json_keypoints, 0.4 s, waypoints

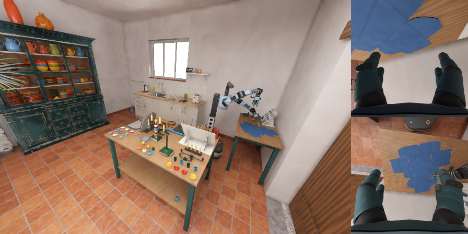R 491 -154 456, 0 0 -100, 0 100 0, 112, tips 19 -66 131, 19 66 131, -19 66 131, -19 -66 131. L 691 80 136, 67 -33 -67, 54 83 13, 112, tips 19 66 131, 19 -66 131, -19 -66 131, -19 66 131. Base. Camera 70 -2264 958, -36 84 -40, 91 41 5
{"right": {"points": [491.2, -154.2, 576.3, 491.0, -219.7, 456.1, 491.0, -88.0, 456.5], "thumb": [18.6, -65.8, 131.2], "index": [18.6, 65.7, 131.2], "middle": [-18.6, 65.7, 131.2], "ring": [-18.6, -65.7, 131.2]}, "left": {"points": [610.8, 119.9, 215.7, 726.4, 135.2, 144.1, 655.6, 25.5, 127.3], "thumb": [18.6, 66.1, 131.1], "index": [18.6, -66.0, 131.1], "middle": [-18.6, -66.0, 131.1], "ring": [-18.6, 66.1, 131.0]}, "base": [0.0, 0.0, 0.000]}

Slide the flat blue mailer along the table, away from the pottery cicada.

{"right": {"points": [491.0, -154.2, 576.5, 490.9, -219.7, 456.3, 490.9, -88.0, 456.7]}, "left": {"points": [603.8, 149.1, 222.1, 663.1, 181.1, 103.0, 633.0, 55.1, 127.0], "index": [18.6, -66.1, 131.0], "middle": [-18.6, -66.1, 131.0]}, "base": [0.1, 0.0, 0.000]}
